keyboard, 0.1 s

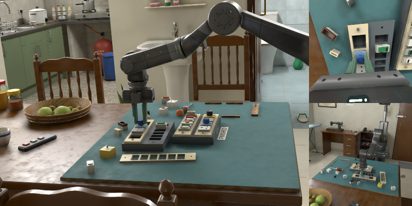R -85 496 1587, 0 100 0, 98 0 -20, 22. Base. Camera 573, -2 26 96, 100 7 0

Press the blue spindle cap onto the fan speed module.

> f4 x22
